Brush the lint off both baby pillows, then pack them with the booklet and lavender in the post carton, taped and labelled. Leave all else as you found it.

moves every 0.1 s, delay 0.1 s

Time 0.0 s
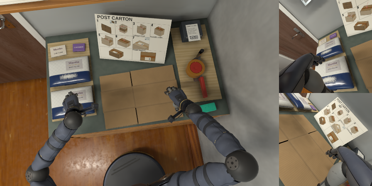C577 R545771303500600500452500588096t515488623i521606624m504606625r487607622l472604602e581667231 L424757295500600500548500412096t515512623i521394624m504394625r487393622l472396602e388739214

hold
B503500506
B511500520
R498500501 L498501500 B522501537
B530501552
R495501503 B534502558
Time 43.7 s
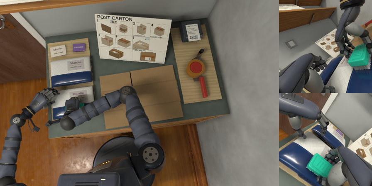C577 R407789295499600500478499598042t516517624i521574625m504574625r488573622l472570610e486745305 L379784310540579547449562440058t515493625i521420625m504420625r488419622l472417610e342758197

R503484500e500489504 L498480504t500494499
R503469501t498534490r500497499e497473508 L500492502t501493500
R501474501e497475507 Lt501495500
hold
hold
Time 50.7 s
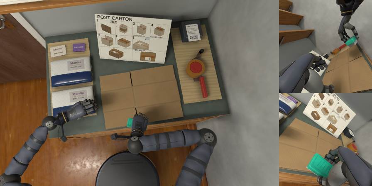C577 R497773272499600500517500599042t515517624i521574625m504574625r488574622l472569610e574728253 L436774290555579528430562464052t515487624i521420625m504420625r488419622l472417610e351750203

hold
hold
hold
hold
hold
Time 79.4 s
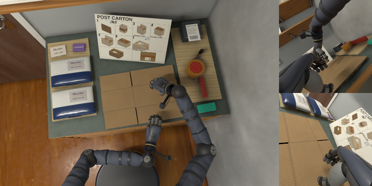C577 R526789322500600500424500565044t515517624i521576626m504577625r488577622l472579609e580753238 L527790276515574565483567428046t515484624i521422625m504422625r488422622l472420610e435779227

Re483520498
hold
R500500500
hold
hold
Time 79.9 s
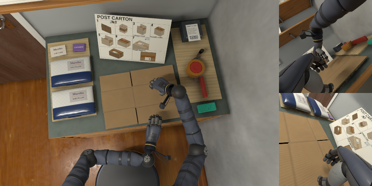C577 R526789322500600500424500565044t515517624i521576626m504577625r488577622l472579609e574761237 L527790276515574565483567428046t515484624i521422625m504422625r488422622l472420610e435779227

hold
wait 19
R500517499 L499505500
R500532499500501500500 L499509501
R500532499 L500511502
R501523500 L500511502
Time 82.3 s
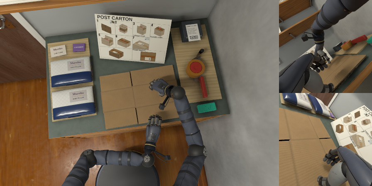C577 R526796321500600500424500565044t515517624i521576626m504577625r488577622l472579609e574763236 L527793276514574565483567428046t515484624i521422625m504422625r488422622l472420610e434780226

R500519500 L500511501500499499500
R499516500 L500510501
R500515499500500499500 L500507500499500500500
R501515498
Ri500503500
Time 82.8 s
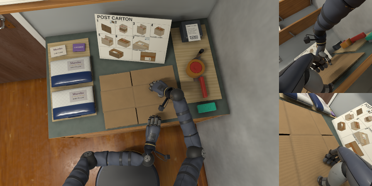C577 R526802322499600502424498565043t515517624i521574625m504576625r488577622l472579609e573766234 L527797276514574565485567427046t515484624i521422625m504422625r488422622l472420610e435781224

Ri500504501 L500501503
Rt500501501
Ri500505501
L501501503
L503501504
Ri500505501
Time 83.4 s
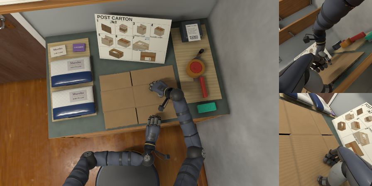C577 R526802322499600502424498565043t515518625i521575625m504577625r488577622l472579609e573766234 L527798277514574565484567427046t515484624i521422625m504422625r488422622l472420610e434781224

R500515499 L500501503
Ri501506501
R501515499t500499500 L500501502
Ri501507501
R500515499
hold
Ri500508501
hold
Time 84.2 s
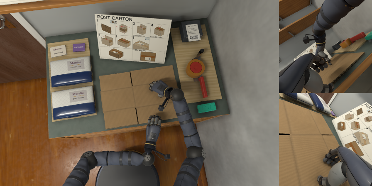C577 R526802322499600502424498566043t515518624i521574625m504576625r488577622l472579609e573766234 L527797277514574565484567427046t515484624i521422625m504422625r488422622l472420610e435781225

hold
Ri500509502m500499500
hold
Rt500499500i500510502
Rm500501500
Rm500501500
Ri500512501
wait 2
Ri501513500
hold
Ri501513500
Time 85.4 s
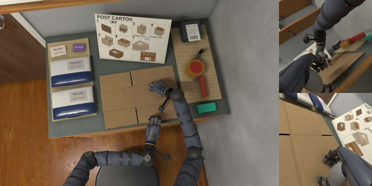C577 R526802322498600502424497565043t515518624i521574626m504576625r488577622l472579609e573766234 L527797277514574565484567427046t515484624i521422625m504422625r488422622l472420610e435781225

Ri500513500
hold
Rt500498500i500513501
hold
hold
R500515499t499497501
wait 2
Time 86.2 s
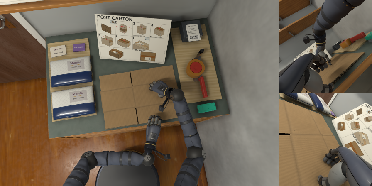C577 R527802322499600502424498565043t515519624i521577625m504576625r488577622l472579609e573766234 L527797277514574565484567427046t515484624i521422625m504422625r488422622l472420610e435781225

hold
hold
Ri501511501
Rt499496500
Rt499495500i501510501
hold
R500515499
hold
hold
Rt499495501i500511502
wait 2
Rt499499500
hold
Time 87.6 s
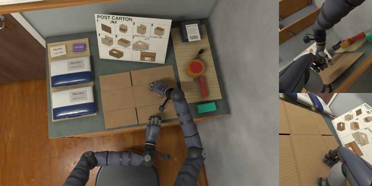C577 R527802322498600503424497565048t515514625i521576626m504576625r488577622l472579609e573766234 L527797277514574565484567427046t515484624i521422625m504422625r488422622l472420610e435781225

Rt500501500i500510500
R499516500
Rt500502500
Rt500503500i500510500
Ri500510500
Rt500504499
Rt500505499
Rt500504499i500507500
Rt501506500i500499500m500499500
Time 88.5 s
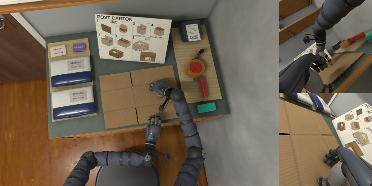C577 R527802322498600502424497565046t514516624i521577625m504576625r488577622l472579609e573766234 L527797277514574565484567427046t515484624i521422625m504422625r488422622l472420610e435781225

Rt501509500i500496500m500498500
Rt501510499i500495500
R500515499t501511499m500498500
Rt501510499
Rt501505500i500498501m500501500
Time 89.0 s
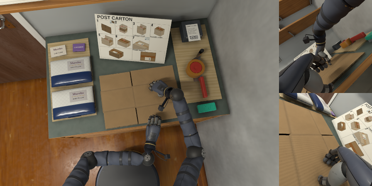C577 R526802322499600502424498565040t514520624i521574625m504574625r488577622l472579609e573766234 L527797277514574565484567427046t515484624i521422625m504422625r488422622l472420610e435781225

Rt501503500i500499500m500501500
Rt501502500
Rt501501500i500501500m500501500
R501515497t501500500 L500505505
R502515496 L500510509500501500500
R502515495t501499500 L499511511
L498507511e498496505
L498504511501500500500
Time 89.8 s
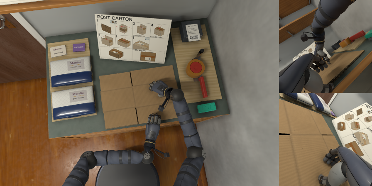C577 R526802322499600502424498566040t514521624i521576625m504576625r488577622l472579609e573766234 L527800279515574565484567427046t515483624i521422625m504422625r488422622l472420610e434781225

R501515497t501497501 L499503511502500500500t500503500
L499500508504500499500
L498497506507499499500
L498494504509499499500
L499492503509500498500t498497500
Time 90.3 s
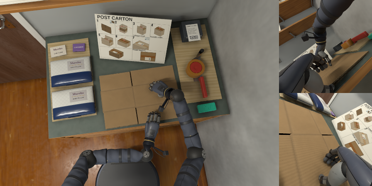C577 R527802321499600502425497566040t513522624i520577625m504576625r488577622l472579609e573766233 L526799282516570569485571432050t517488624i521422625m504422625r488422622l472420610e433780226

R500515497 L498490503509500498500t497494500
L498489504508500498500t497492500
L498488506507500499500t496490500
L498487507506499499500t496488500
L497487509504499499500t495486499
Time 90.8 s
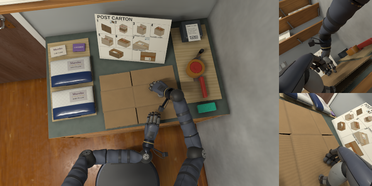C577 R526802321499600502425498566040t513522624i520577625m504576625r488577622l472579609e573766234 L526793282519559578487581442055t517492625i521422625m504422625r488422622l472420610e433780227

L498487511t495485499
L497487513t495483499e498492510
L497487515500500501500t495481498
L497489517498499502500t494479498
L497490519495499502500t494477497
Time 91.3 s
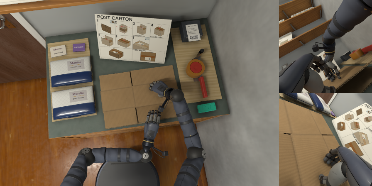C577 R526802321499600503425497566039t513522624i520577625m504576625r488577622l472579609e573766234 L526786284519558579488581443055t517493625i521422625m504422625r488422622l472420610e432777230

L497491521492499503500t494477497
L497493523490499504500t495479497e500487514
L497497523488500504500e500481519
L498499522486500504500t496491498e500477521
R501515498 L498502521485500504500t497498500e502476520
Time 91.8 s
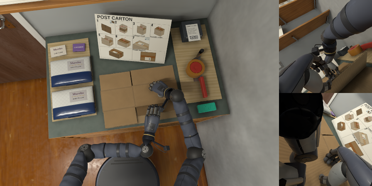C577 R526802321499600503425497566039t513523624i520578625m504576625r488577622l472579609e573766233 L525781290516572567484569429035t514472622i521422625m504422625r488422622l472420610e433772235

L499505520485500504500t498503501e503477518
L499510519485500504500t499507502e502478516
L498516518485499504500t500508503i500503500m500503500r500503500l500503500e502480514
L494520516488498501500t501510504e497485511
R501515499 L489522516492495497500t502511504i500501500m500501500r500502500l500500499e490492507
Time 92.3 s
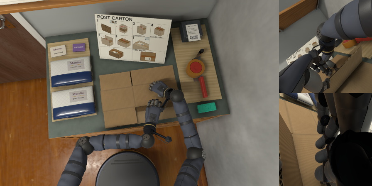C577 R526802321499600503425497566039t513523624i520578625m504576625r488577622l472579609e573766233 L525780295512589545481546413031t511469621i521423625m504422625r488422622l472420610e435759245

L485525516494494495500t502509503i500501500r500505500l500505500e486497504
L483528517494493494500t500502502i500503500m500501500r500505500l500505500e485498503
L483529518494492494500t498491499i500508499m500504499e485498503
L482527519495492494500t495477496i500512498m500506499e485498503
R500515502 L482525518495492494500t492473494m500506498e486501501
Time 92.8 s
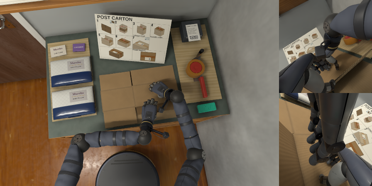C577 R527802320499600503425497566040t513522624i520579625m504576625r488577622l472579609e573766233 L522782294520592534492536407037t526479623i521428625m504425625r488429622l472427609e429753249

L482522518496492495500t491473493i500508498m500505499
L484517514496492495500t491484496m500504499r500503500l500503500
L485514511496492495500t492489498i500504499m500503500
L487514509495492494500t491496500i500501500m500501500r500502500l500502500
L489513509494492494500t491495499i500502499m500501500
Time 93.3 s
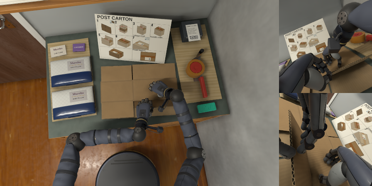C577 R526802321499600503425497566039t514523624i520578625m504576625r488577622l472579609e573766234 L516785296530591528507527404003t527454617i521440622m504433623r488431622l472429609e423755248

L492512508495494497500t491498500i500499500m500499500
R502515499 L493511508498496500500t491493498i500501500m500501500
L494511507t491495499i500499501m500499500
L495511506t492491497i500501500m500501500
R502515499 L496510506t491494498i500499500m500499500
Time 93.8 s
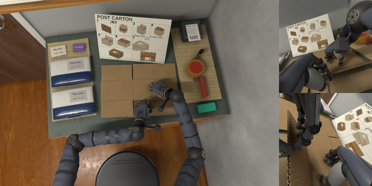C577 R526802321499600503425497566039t514523624i520578625m504576625r488577622l472579609e573766233 L515786295536590525514521403005t527457619i521441622m504434623r488432622l472429609e422758247

Lt492489496i500502499m500501500
Lt493489495
hold
Lm500501500
Lt493491497
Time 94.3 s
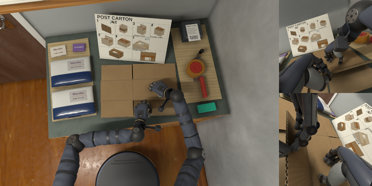C577 R526802321499600503425497566039t514523624i520578625m504576625r488577622l472579609e573766233 L515786295535590525515521403002t526456618i521442622m504434623r488432622l472429609e422758247

hold
hold
hold
hold
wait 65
L499498507507501504500t495494498i500499500m500499500r500499500
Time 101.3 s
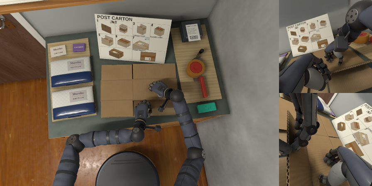C577 R526802321499600503425497566039t515523624i520579625m504576625r488577622l472579609e573766233 L515786295535590525515521403001t525455618i521442622m504435623r488432622l472429609e422758247

L503489504516504507500t493505502i500493502m500495501r500496500l500496500
L505488499520506507500t492521506i500485504m500490502r500492500l500492500e500491505
L507491492520507507500t494528505i500482503m500489502r500491500l500491500
L506501487519508507500t496523503r500494500
L506509485519508507500t498513501
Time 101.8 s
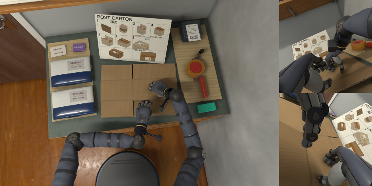C577 R526802321499600502424498566040t515522624i521577625m504575625r488577622l472579609e573766234 L517781293529582549502551414036t516476624i521426625m504424625r488423622l472421609e422755248

L504514486520507507500
L504516487520507506500e500505497
L504517489519508506500e501503498
L503516491517507506500e502504498
L502511494511504504500
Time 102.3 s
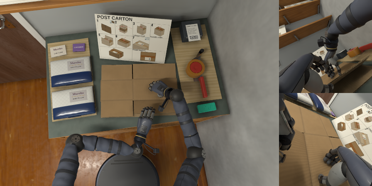C577 R526802321499600502425497566040t515522624i521577625m504576625r488577622l472579609e573766234 L519787286528563573483578439047t515484624i521422625m504423625r488422622l472420609e422758247

hold
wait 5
L500502502
hold
hold
hold
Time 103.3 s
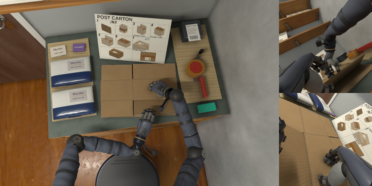C577 R526802321499600502425497566040t515522624i521577625m504576625r488577622l472579609e573766234 L519789285528559576480581445047t515484624i521422625m504423625r488422622l472420609e422759246

hold
L501501502
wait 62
L502502506501500500500
L502503511503500499500
L501506513503500499500
L500507512502500499500
L500506511
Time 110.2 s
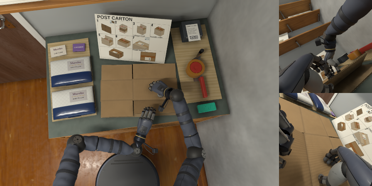C577 R526802321499600502425497566040t515522624i521577625m504576625r488577622l472579609e573766234 L519789289529556578481583448047t515484624i521422625m504423625r488422622l472420609e423760246

L501504510
L501499509
L501494508
L500491508498500501500e498490506
L500491509496500502500
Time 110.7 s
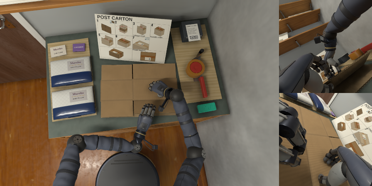C577 R526802321499600502425497566040t515522624i521577625m504576625r488577622l472579609e573766234 L519789293529555578481584449047t515485624i521422625m504423625r488422622l472420609e423759246

L501493509494500503500
L502495509492500503500t500498500
L502495511490500504500
L502494514488500505500t499497500
L502494515486500505500t499496500
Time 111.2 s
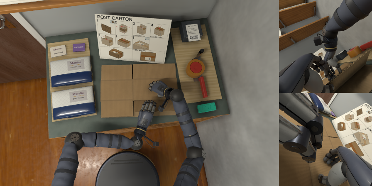C577 R526802321499600502425497566040t515522624i521577625m504576625r488577622l472579609e573766234 L519786297526566571477575439049t516487624i521422625m504423625r488422622l472420609e422754249

L502496516485500505500t499495500e501481509
L502497516485500506500
L502498516485500506500t499494500
L502500515486500506500t498493499
L501502514487499504500t499497499i500503500m500503500r500503500l500503500
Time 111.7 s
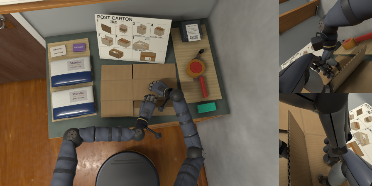C577 R526802321499600502425497566040t515522624i521577625m504576625r488577622l472579609e573766234 L520784303519585550470553421049t516487625i521422625m504423625r488422622l472420609e423744253

L496504510490497500500t500491499m500502500r500506500l500506500e499501499
L491505506493496496500t500483498i500507499m500504499
L488508505494495493500t500473495i500511498m500505498
L488509507494494493500t500473494i500511498m500505498
L489507508494494493500t499478494i500508498m500504499
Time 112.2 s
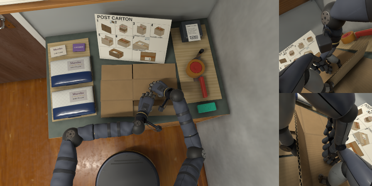C577 R526802321499600502425497566039t515522624i521578625m504576625r488577622l472579609e573766233 L517785305519592534476539411034t518478624i521430624m504427624r488428622l472426609e422745253

L488506507494494493500t498488496i500503499
R502515498 L487505506494493493500t498491497i500501500
L488504505494493493500t497495498i500499500
L488503505494494494500t498493498i499500500
L489503505493494494500t498495498m500499500
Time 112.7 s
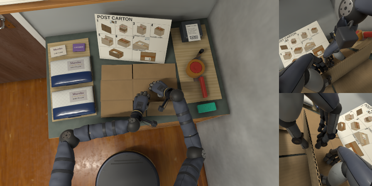C577 R526802321499600502425497566039t515522624i521578625m504576625r488577622l472579609e573766233 L512787306529592526490530405015t520464621i521437623m504431623r488428622l472426609e417749251

L492503504493493493500t498493497i500501500m500500501e494502499
L495503503494494493500t498494498i501500500
L498502503497496496500t498493497m500501500
L498502502t499495498i500499500m500500499
L499502501t499493497i499500500
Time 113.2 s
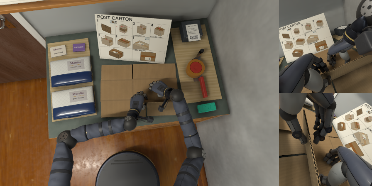C577 R526802321499600502425497566039t515522624i521578625m504575625r488577622l472579609e573766234 L510788306537591520502521402015t518464621i521437623m504431624r488428622l472426609e414750250

L499503501t499491497i499502500m500501500
L500503501t500482493i500511498m500509499r500503500l500503500
Lr500509500l500509500
Lt500483494i500509498m500509499r500510500l500510500
Lt501485494i500507498m500506499r500509500l500509500
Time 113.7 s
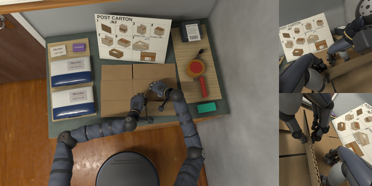C577 R526802321499600502425497566039t515522624i521578625m504575625r488577622l472579609e573766234 L510788305537591520502521402002t518458619i521444622m504438623r488431622l472429609e414751250

Lt501484494i500509498m500505500r500506500l501506500
Lt501484493i500510497m500504500r500505500l501505500
Lt501482492i499511496m500505499r500504500l500504500
Lt501480491i499512496m500505499r500504500l500504500
Lm500505499r500505498
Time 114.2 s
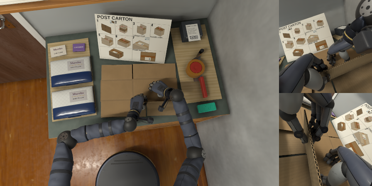C577 R526802321499600502425497566039t515522624i521578625m504575625r488577622l472579609e573766234 L510788305537591520503521402000t518458621i521444623m504443623r488442622l473440610e414751250

Lt501479490i499512496m500505499l500502500
L499503503t502477489i499513495m500506498r501505498l500502500
Lr501503499
hold
hold
Lt502476488l500502499
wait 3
L500508496507499501500
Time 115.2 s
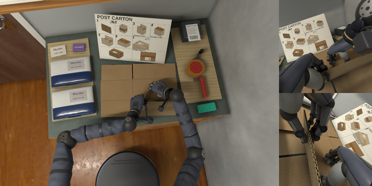C577 R526802321499600502425497566039t515522624i521578625m504575625r488577622l472579609e573766234 L510787305537591520502521402000t517458622i521445624m504444624r488443622l472445609e414751250

L501513488515499501500
L501516484517500501500
R504512498 L501517486516500500500
R510495498 L502513492510499500500
R517475497
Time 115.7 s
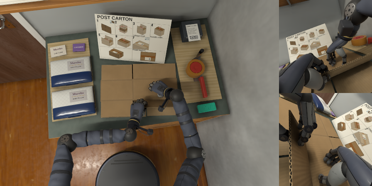C577 R526802321499600502425498566040t515522624i521578625m504576625r488577622l472579609e573766234 L510791299537583541501544410000t517459622i521446624m503444624r488443622l472444609e412758246

R524461498500502501500t500497500i500499500 Lt503474486i499513494m501507497r500502499l501502500
R530460494502504503500
R535465491503505504500t500499500
R540471489504506505500 Ll499500500
R541473488504507506500 L498504500
